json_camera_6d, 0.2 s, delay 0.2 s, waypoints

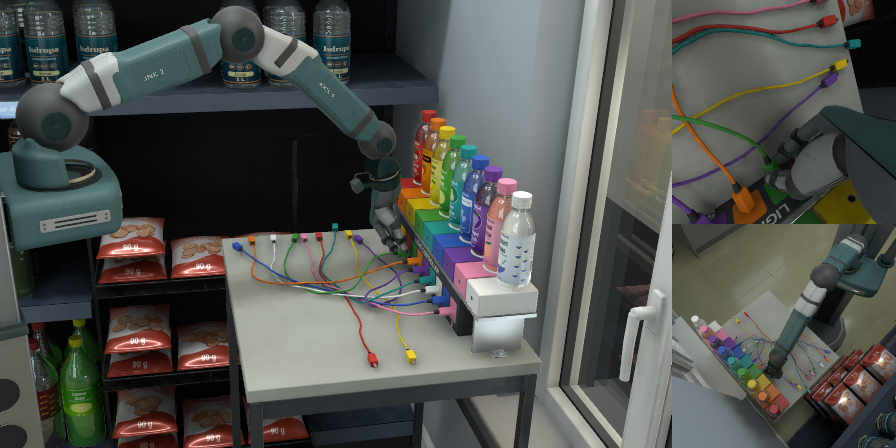R 136 51 1698, 49 87 -10, -30 28 91, 0, tips 16 36 124, 20 58 126, 7 45 63. Base. Camera 752, 1 -92 -39
{"arm": {"position": [0.136, 0.051, 1.698], "rotation": [-0.820, 0.417, -0.391, -0.296, 0.276, 0.915], "gripper": 0.000, "thumb": [0.016, 0.036, 0.124], "index": [0.020, 0.058, 0.126], "middle": [0.007, 0.045, 0.063]}, "base": [0.000, 0.000, 0.000]}

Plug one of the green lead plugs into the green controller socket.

{"arm": {"position": [0.132, 0.051, 1.698], "rotation": [-0.821, 0.419, -0.389, -0.293, 0.275, 0.916], "gripper": 0.000, "thumb": [0.019, 0.056, 0.117], "index": [0.020, 0.039, 0.117], "middle": [0.007, 0.045, 0.063]}, "base": [0.000, 0.000, 0.000]}
